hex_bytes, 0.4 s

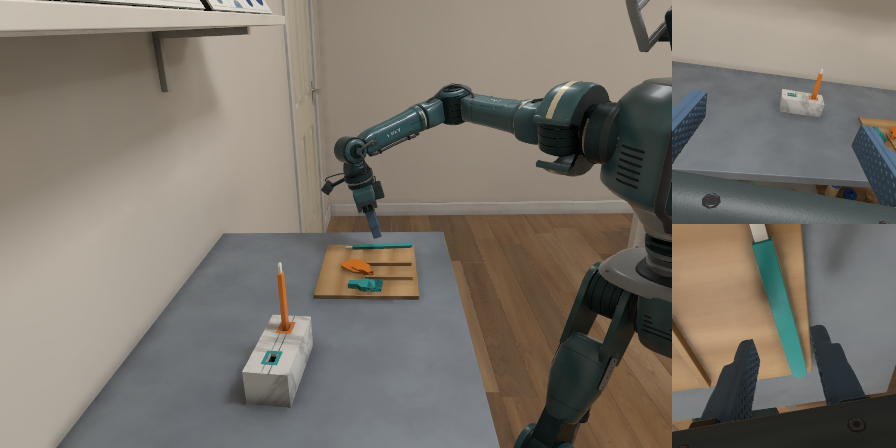R 76 472 1149, 27 96 0, 1 -1 100, 40. L 438 171 481, -98 14 17, 18 6 98, 110. Base. Camera 534, -2 37 93, 100 5 0

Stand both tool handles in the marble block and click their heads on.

86E80B971800800800BD1800800800800800800000800800800
